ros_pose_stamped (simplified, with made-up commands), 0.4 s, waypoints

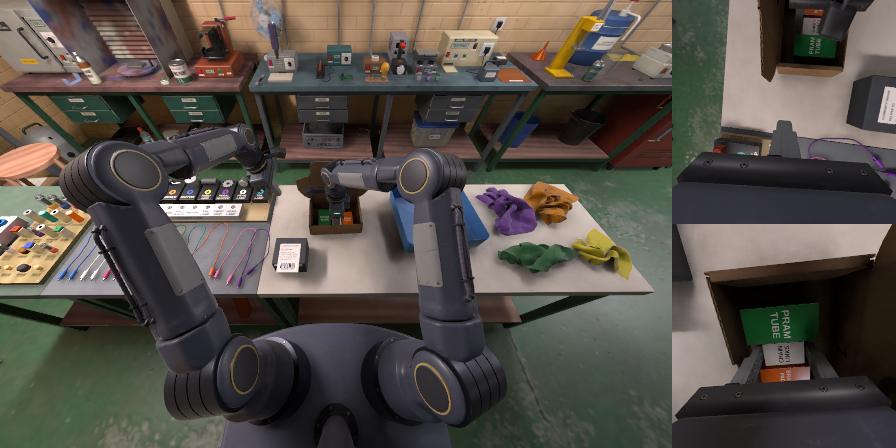R 550 0 22, 0 -1 -100, 100 5 0, 61. L 587 203 129, 8 -26 -96, -100 -4 -7, 0. Base. Head 0 54. Camera 46 1 690, 59 0 -81, 0 -100 0
right_pose: {position: {x: 0.5497, y: 0.0001, z: 0.0223}, orientation: {x: 0.690, y: 0.724, z: -0.003, w: 0.000}}
right_gripper: {position: 0.0614}
left_pose: {position: {x: 0.5871, y: 0.2031, z: 0.1294}, orientation: {x: 0.713, y: -0.688, z: 0.118, w: 0.065}}
left_gripper: {position: 0.0000}
base: {forward: 0.0000, left: 0.0000, turn_left: 0.000}
head: {pan: 0.001, tilt: 0.943}

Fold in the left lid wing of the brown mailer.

right_pose: {position: {x: 0.5515, y: -0.0039, z: 0.0901}, orientation: {x: 0.715, y: 0.699, z: 0.002, w: -0.002}}
right_gripper: {position: 0.0119}
left_pose: {position: {x: 0.6492, y: 0.1618, z: 0.1233}, orientation: {x: 0.714, y: -0.686, z: 0.125, w: 0.060}}
base: {forward: 0.0001, left: 0.0000, turn_left: 0.000}
head: {pan: -0.001, tilt: 0.943}
